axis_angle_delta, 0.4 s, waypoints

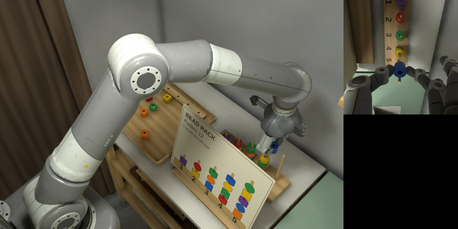R 630 -257 198, 5 0 -100, 99 -12 5, 23, tips 0 -26 176, 30 95 176, 0 21 178, -30 95 176. Base. Camera -20 -485 1116, 45 45 -77, 67 -74 -5

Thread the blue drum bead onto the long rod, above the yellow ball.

position: 0.3 1.4 -0.5; rotation: -0.88 -0.35 0.32 0.3; gripper: 1.0; thumb: 0.0 0.9 -0.3; index: 0.0 0.0 0.0; middle: 0.0 -1.3 -0.4; ring: 0.0 0.0 0.0
base: 0.1 0.0 0.0
